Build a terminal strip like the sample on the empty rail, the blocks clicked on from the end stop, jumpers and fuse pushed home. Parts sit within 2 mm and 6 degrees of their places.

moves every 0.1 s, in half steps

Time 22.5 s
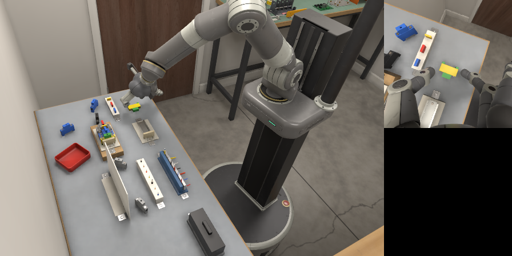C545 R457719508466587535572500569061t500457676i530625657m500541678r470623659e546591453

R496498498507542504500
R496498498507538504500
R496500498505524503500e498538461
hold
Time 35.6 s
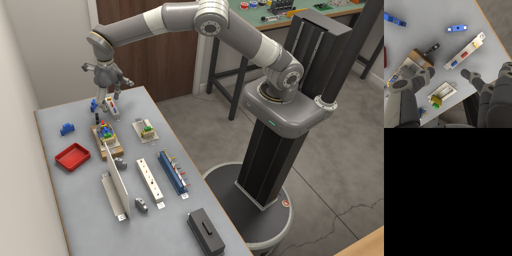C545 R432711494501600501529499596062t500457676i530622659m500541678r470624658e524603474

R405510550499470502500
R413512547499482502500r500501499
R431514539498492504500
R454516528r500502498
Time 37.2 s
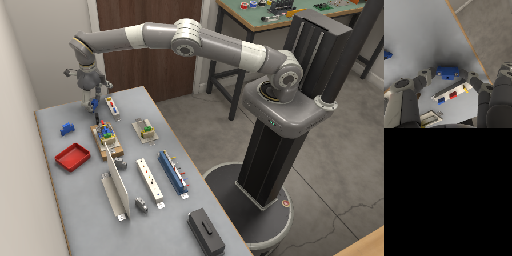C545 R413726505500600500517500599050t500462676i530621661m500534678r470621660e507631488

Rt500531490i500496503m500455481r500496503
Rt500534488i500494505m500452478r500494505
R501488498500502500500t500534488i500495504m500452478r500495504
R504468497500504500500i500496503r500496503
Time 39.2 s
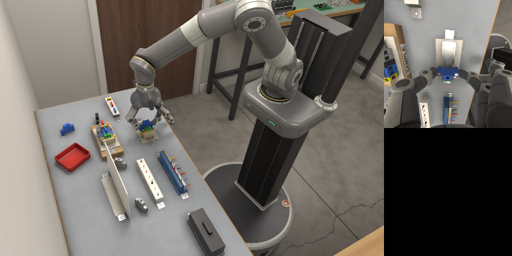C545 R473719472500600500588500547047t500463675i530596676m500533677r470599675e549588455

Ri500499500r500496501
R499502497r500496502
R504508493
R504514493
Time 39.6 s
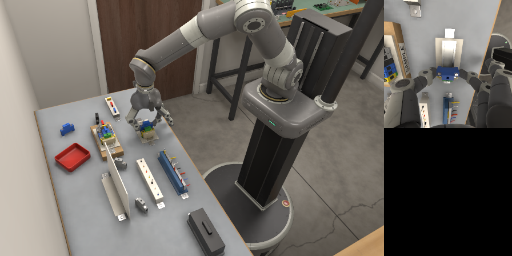C545 R474720471500600500588500548047t500463675i530595676m500533677r470595676e549588454

R503516495
R502518496e489506503
R500518500
R499516502
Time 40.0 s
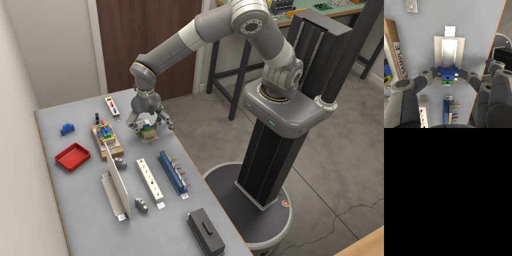C545 R474724471500600500588500547047t500464675i530595676m500534677r470594677e547590454

R500516500
R500522500
R500526500
R501520503
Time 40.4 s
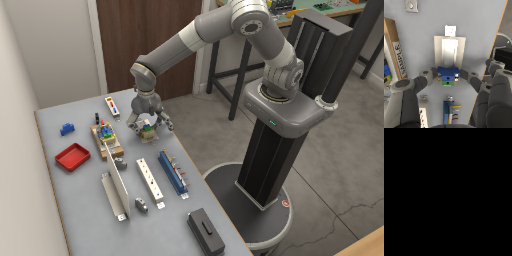C545 R474724471499600500588501547046t500464675i530595676m500534677r470594677e546590454

R501508503
R501502503
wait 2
R500502500t500525493m500462486
R500498500t500509498m500486497
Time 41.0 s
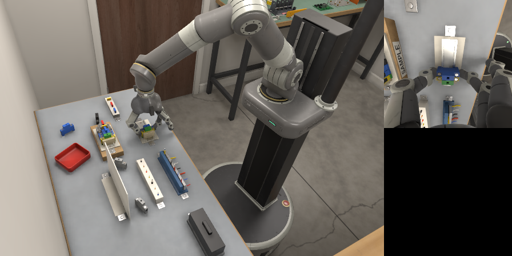C545 R474724471500600500588500547047t500464675i530595676m500534677r470594677e547590454

Rt500499500m500500501
R500494500t500498500m500502500
R499478502t500497500m500502500
R497460501500498500500t500497499m500503499
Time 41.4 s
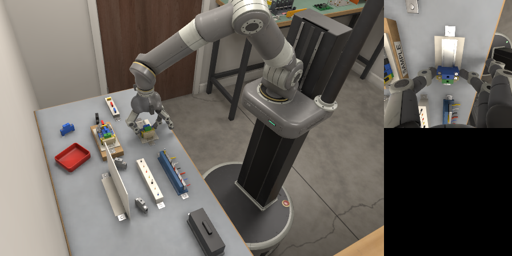C545 R474722471500600500588500547053t500461675i530595676m500537678r470594677e548589454

R489438499502490501500t500495500i500514492m500505500r500515492
R473422500508478502500t500503501i500530481m500496501r500530480
R445420497512458504500t500511501m500489501
R420426495512440506500i500516488m500488500
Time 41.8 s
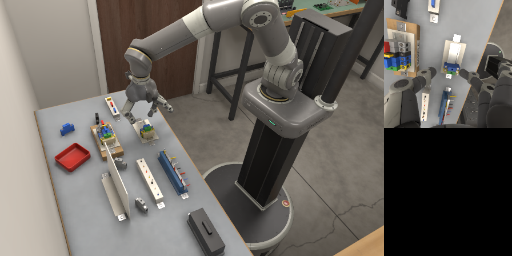C545 R467706471497600505578499563050t500462676i530620661m500535679r470619662e552585456

R402444494512430511500t500512500m500487499r500506495
R393464494511426513500t500507500m500494500
R389486492511422514500t500505500m500495500
R386504491509418518500t500502500m500499500
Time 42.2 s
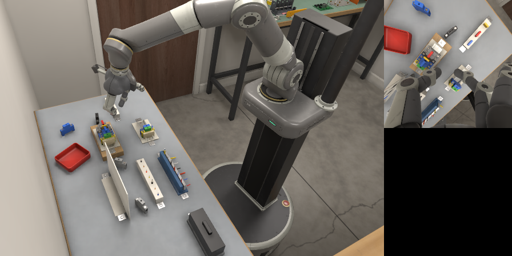C545 R444697469485598509532496595028t500473676i530622659m500524678r470625656e544589459

R386522491503416520500t500507498i500501499m500489496r500497503
R389536492501416521500t500503500i500503498m500498500r500500501
R392546496499420520500t500506498i500501499m500491497r500498502
R395550495495424518500t500500501i500503497m500504502r500501499
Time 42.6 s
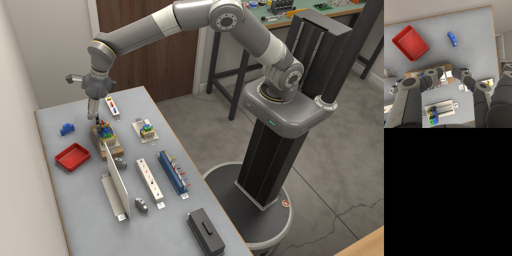C545 R419704467470595497470494595018t500477675i530623659m500518677r470624658e530597470

R398548497493432514500t500499501i500502498
R405544501492442512500m500505502r500504496
R428534501494460508500
R454522501495476504500r500504496
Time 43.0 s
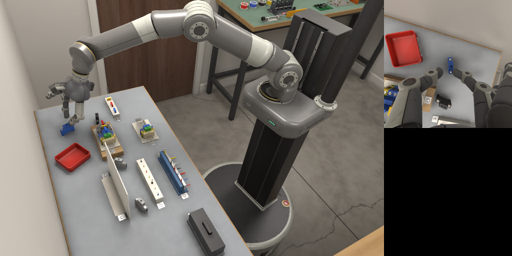C545 R399713467469593480433494574022t500476676i530625657m500521678r470622660e514615484

R478510500498488504500r500503497
hold
hold
hold
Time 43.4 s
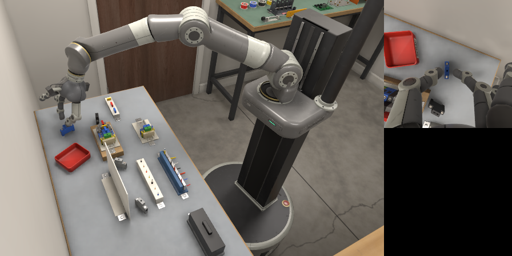C545 R397714467469593478429493570022t500476676i530625657m500521678r470621660e512620486

R500524500r500503497
R498546499
R498546499
R500528500t500504500m500496500r500505496
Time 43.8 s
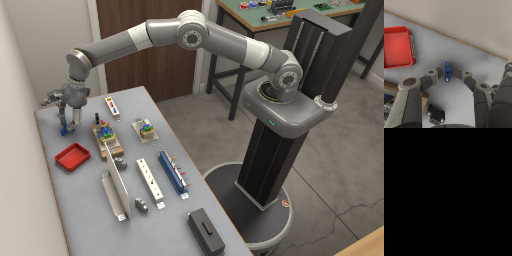C545 R396722466469593478429493570022t500476676i530625657m500521678r470620661e510623486

R502512501t500505500m500495500
R502506501t500505500m500495500
Rt500505500m500495500
Rt500505500m500495500
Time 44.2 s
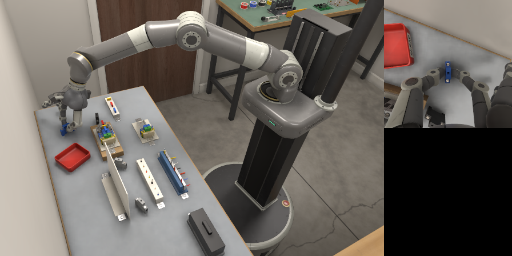C545 R396724467469592478429493570011t500481676i530625657m500516678r470625657e510624486

Rt500505500m500495500
Rt500505498i500499501m500491497r500499501
R500498500t500516492i500494505m500474486r500496504
R500486500t500527485i500493506m500459474r500493506
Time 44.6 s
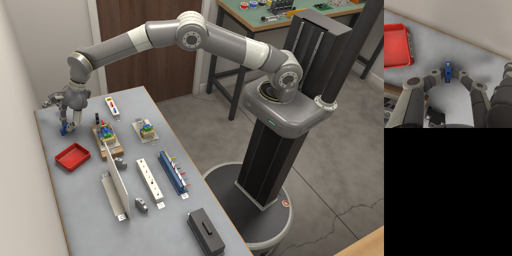C545 R396723467469592478429493570006t500484676i530623658m500513678r470624658e510624486

R506470501500502500500t500530483i500492506m500456470r500491508
R528456507500506500500t500530483i500492506m500455470r500491507
R550446517500512500500i500492506r500493505
R571446528500518500500i500492505r500494504
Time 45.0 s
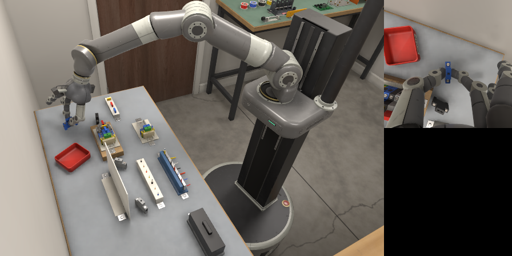C545 R402715468468592479433493574004t500485675i530613666m500513677r470612667e516612486

R586452533501522498500t500529484i500492505r500494504
R597466539499524497500i500492505r500494504
R601478543501526498500i500492505r500495503
R603494549501526498500i500492505
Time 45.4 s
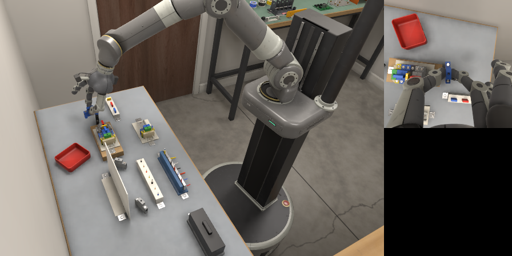C545 R423707477464592485448493585004t500485675i530604672m500513677r470606672e532591486

R602508550501526498500i500493504r500498501
R599522553501528498500r500497501
R596530554501528498500
R592538552499524497500r500497501
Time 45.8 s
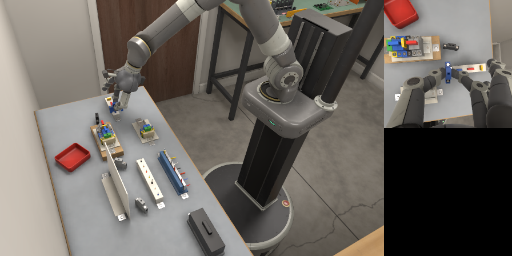C545 R445711489462592493466493594004t500485675i530597676m500513677r470601673e544581487

R587542549499522497500r500495502
R568542542501518498500
R547540527501510498500i500499500r500495502
R524536515501504498500
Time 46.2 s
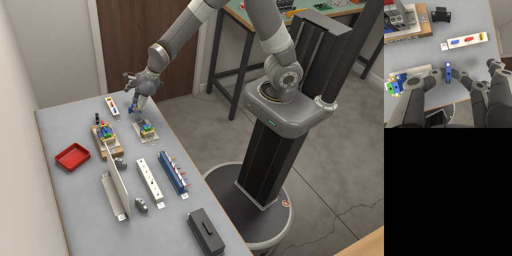C545 R460720498462592498479493598004t500485675i530596676m500513677r470597675e547578491

R508530506501502498500
R500518500i500499500
hold
hold
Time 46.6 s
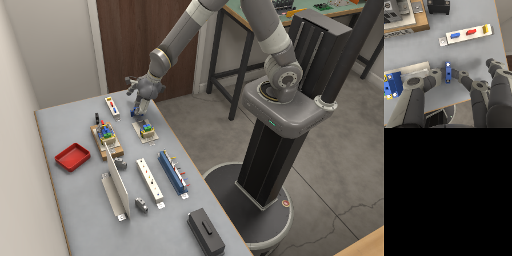C545 R461724498462593499480493598004t500485675i530595676m500513677r470595676e545580492

hold
R500500500t500524488m500462478
Rt500509496m500484493
Rt500499500m500501500
R500500500t500498500m500502500
R500500500t500497500m500502500
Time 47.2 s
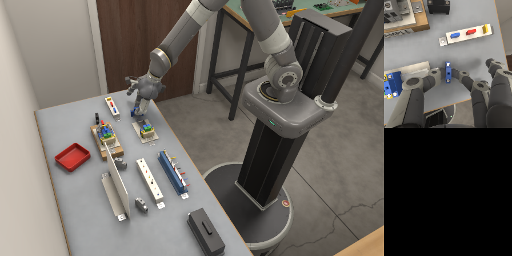C545 R461724498462593499480493598009t500484675i530595676m500515678r470595676e545580492

Rt500496500m500503500
Rt500493500i500514493m500506500r500513493
Ri500517491r500520489
Rt500497501i500517490r500520488
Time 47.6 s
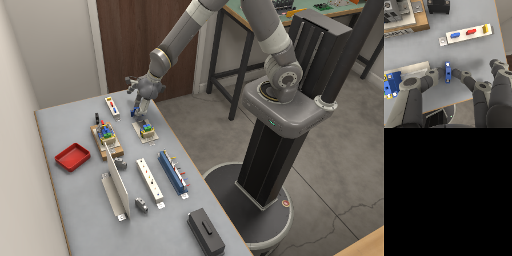C545 R461724499462593499480493598019t500478675i530606671m500520678r470606671e545580492

Rt500499501i500516489m500501500r500517488
Ri500513490r500511491
R500498500i500509493r500507494
R500494500r500504497
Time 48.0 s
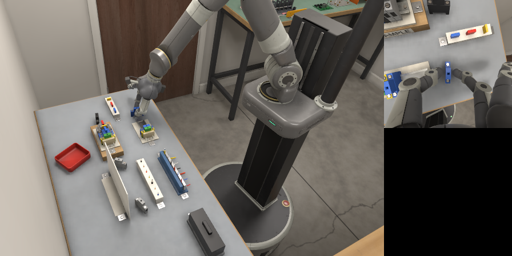C545 R461724499462593499480493598022t500477676i530621660m500521678r470622659e545580492

R500482500i500504496
R500470500t500497500i500503497m500503500
R501468498499512497500t500488500i500503497m500512500e521490473
R499472497499528493500t500480500i500504496m500520500e516496452
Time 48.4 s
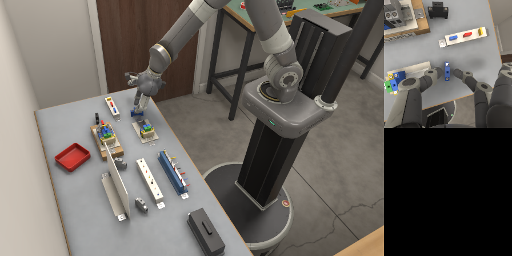C545 R461718499463593500483494598029t500473676i530622660m500525678r470625657e549578489

R497480496499540488500e505506437
R496488498500550487500e496514428
R496494500498558486500
R494494499495568484500m500501500
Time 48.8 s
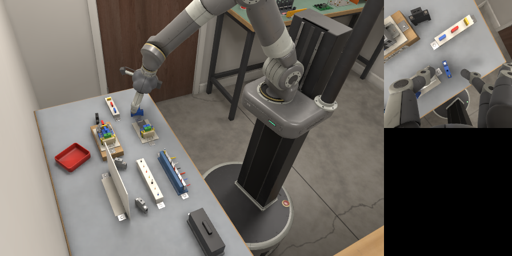C545 R461715498474596510520496598061t500457676i530622659m500541678r470625657e548580475

R494492499491578482500
R494492499488582485500
R494494499487584486500
R497498501483584489500
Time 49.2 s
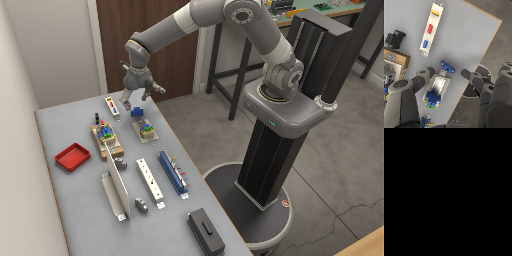C545 R460713498492599511573498568062t500456676i530622659m500542678r470625657e542589463

R502504501480580490500
R503506504483562494500
R498506504488542498500
R498504504494522499500
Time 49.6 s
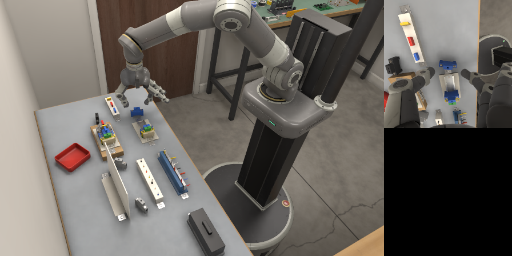C545 R460714498500600501597500526062t500456676i530622659m500542678r470625657e537593463

R499502502
hold
hold
R501520498499498502500
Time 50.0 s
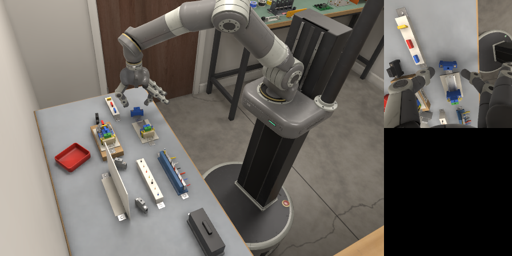C545 R460714499501600500597499523062t500456676i530622659m500542678r470625657e536594463

R501542498499496502500
R501546498500496500500
R502536501t500505500i500503497m500496500
R502526501t500507500m500493500
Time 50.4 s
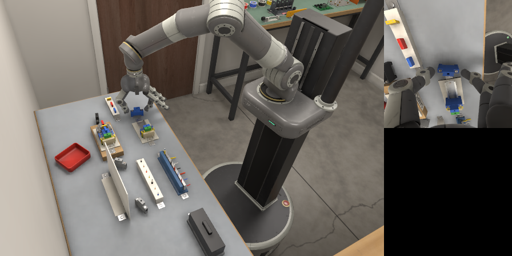C545 R460723498500600500597500525061t500457676i530622660m500541678r470625657e533597463

R500518500t500509499i500501499m500487498r500498501
R500510500t500503500i500503497m500497500r500500499
Rt500506499m500493499r500500499
Rt500518495i500501499m500474492r500496503
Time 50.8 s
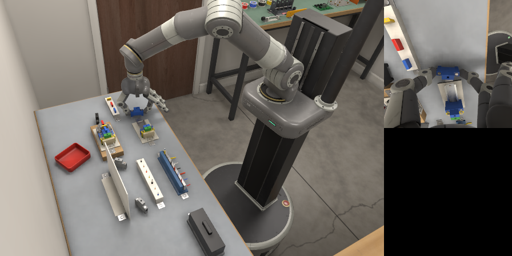C545 R460726498500600500597500525051t500462676i530620661m500536678r470623657e532599463

R500502500t500530490i500497502m500457483
Rt500534487i500494505m500452478r500493505
Rt500534487i500494505m500451478r500492506
R500492500i500495503r500492506
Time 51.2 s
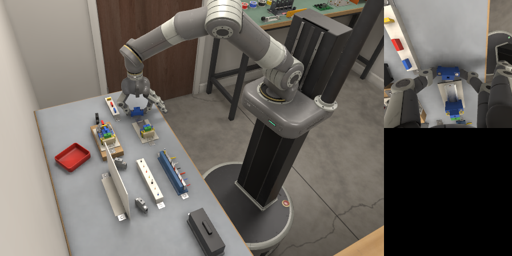C545 R460726498500600500597500525047t500464675i530613667m500534677r470616663e532599463

R501478498t500533488i500496503r500493505
R511462483500494500500i500496503r500492505
R527456456500484500500i500495503r500492505e545460492
R539464428500478500500i500498501r500493504e556458484
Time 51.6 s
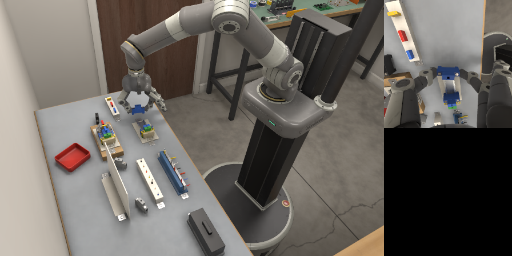C545 R463719494500600500595500531047t500464675i530607671m500534677r470607669e538593462

R545484408501474498500r500493504e554468474
R538502414501474498500i500498501r500494504
R525514439500482500500i500496502r500494503
R514514469500492500500i500496502r500494503
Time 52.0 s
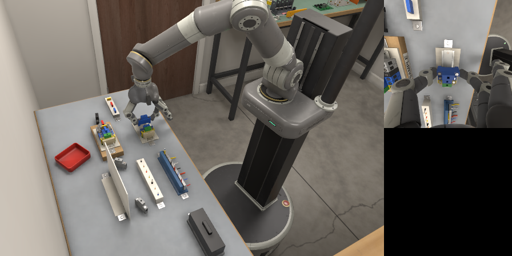C545 R471718476500600500588500547047t500464675i530605672m500534677r470599674e547588457

R504506488i500496502
Ri500496502
hold
Ri500496502
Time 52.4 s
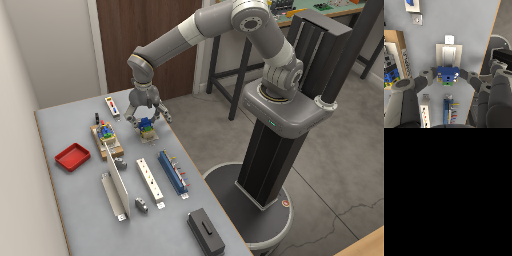C545 R471719475500600500588500547047t500464675i530600674m500534677r470595676e547589456

R502504496
R505508491501500498500
R505514491
R503516495i500498501
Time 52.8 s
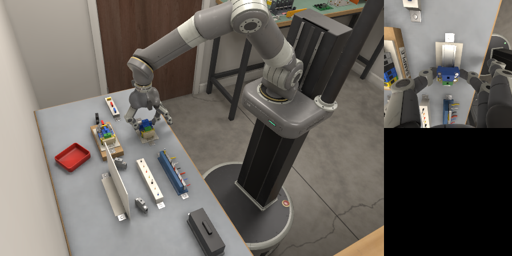C545 R472721474501600501588499547047t500464675i530598675m500534677r470595676e546590455

R503518499
R500516500
R500516500
R500518500
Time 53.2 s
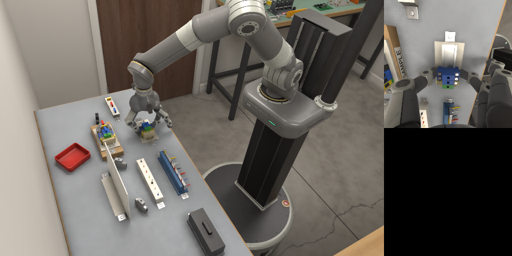C545 R472724473501600501588499547047t500465675i530596676m500534677r470595676e545591454

R502522501
R500526500
R500520500
R502508501
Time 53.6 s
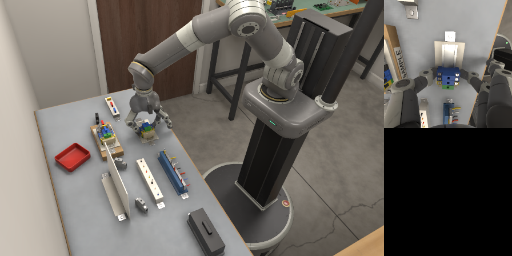C545 R472724473500600500588499547047t500465675i530596676m500535677r470595676e545592454

R502502501
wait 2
R500502500t500525492m500462486
R500498500t500509498m500486497
Rt500499500m500500501
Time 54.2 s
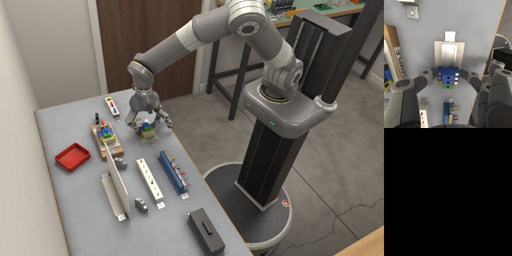C545 R472724473501600501588499547048t500464675i530596676m500536678r470595676e545591454

R500494500t500498500m500501500
R502476501t500497500m500502500
R498458504t500497500m500503500
R480442517500504500500t500495500i500514492m500504500r500514493
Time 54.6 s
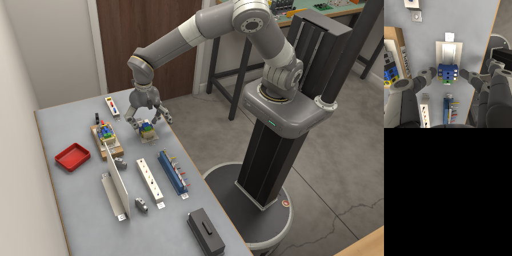C545 R472717474501600501588499547055t500461675i530596676m500539678r470596676e547589455

R457438532501506498500t500503501i500529481m500496500r500530481
R423450541502510496500t500511501m500488500
R396470541501512494500r500515488
R382494529500514496500t500512500m500488500
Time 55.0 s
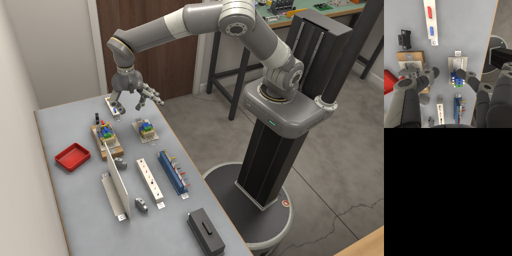C545 R453708482504600501592496540037t500469676i530623659m500529678r470624658e539594458

R377512515502514496500t500505499i500502498m500493499r500501499
R391520502501512498500t500502500i500502498m500498500r500501499
R401526496500512500500t500505499m500493498r500500501
R411524497500510500500t500501500m500499500r500501500
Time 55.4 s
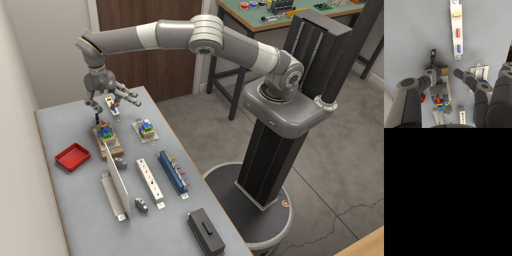C545 R430712483507600502595493530025t500474675i530622660m500522677r470625657e521614463

R429520497500506500500t500506499i500502498m500492498r500499501
R454516499499504502500t500516494i500499501m500477491r500496503
R478508500t500501500i500503497m500499500r500500499
Rt500497502i500504496m500508504r500501499
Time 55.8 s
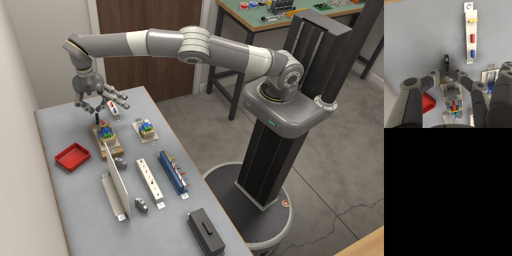C545 R421714483507600502596492528007t500481673i530621660m500512674r470622658e513627468

hold
Ri500505496m500506502
R501508498i500503497
R501530498i500503497
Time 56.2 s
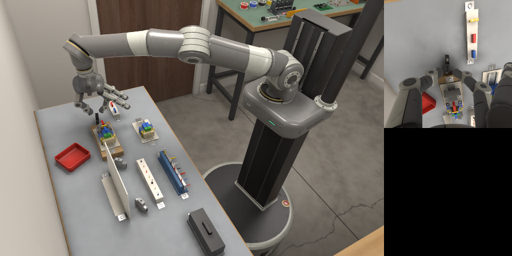C545 R421716483507600502596493528021t500476676i530624658m500521678r470625657e513626468

R499544497
R498540499
R500524500t500505500m500495500
R501510503
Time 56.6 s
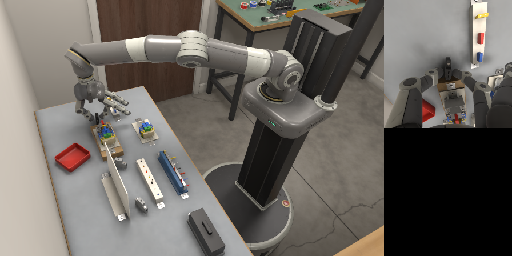C545 R421723483507600502596493528018t500478676i530625657m500519678r470624657e512630468

R502504501t500506500m500495500
Rt500506500m500495500
Rt500505500m500495500
Rt500501500m500499500
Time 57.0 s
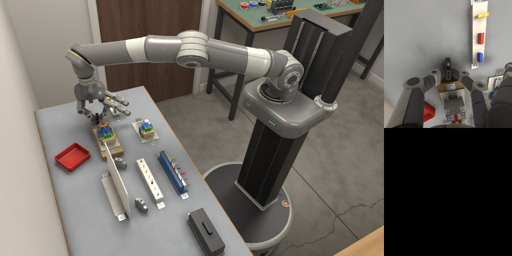C545 R421723483507600502596493528009t500483677i530625657m500515679r470624657e512630468

Rt500509496i500497502m500485494r500498502
R500494500t500521489i500493506m500468482r500493506
R499480502t500531482i500493506m500455470r500493506
R497470510500496500500i500492506r500492506
R495468531500484500500t500530483i500492506m500456471r500492506
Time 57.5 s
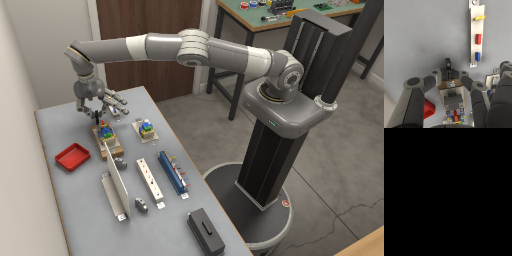C545 R421720483507600502595493529004t500485675i530617663m500513677r470617663e512629468

R493480548500476500500i500492506r500492506
R493506548500474500500t500529484i500492505r500492505
R496528534501478498500i500492505r500492505
R499534515501488498500i500492505r500492505
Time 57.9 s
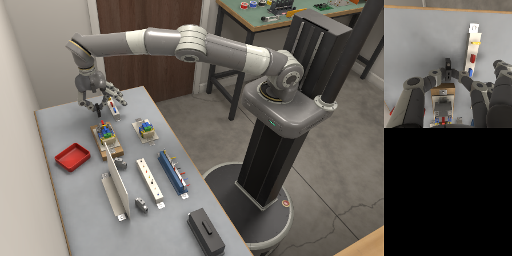C545 R420720493507600503589492546004t500486675i530607670m500513677r470607670e510629474

R500526504i500492505r500492505
R502514501i500492504r500493504
hold
hold
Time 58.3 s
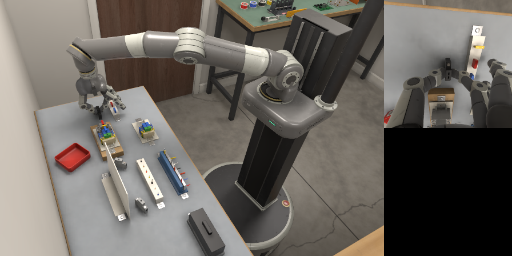C545 R420724494507600504588492547004t500486675i530597675m500513677r470599675e510631474

Rt500518491m500471485
R500498500t500503499i500502499m500494498r500501499
Rt500499500m500501500
Rt500498500m500502500
Rt500497500m500503500r500501500
Rt500495500i500505497m500505500r500505498
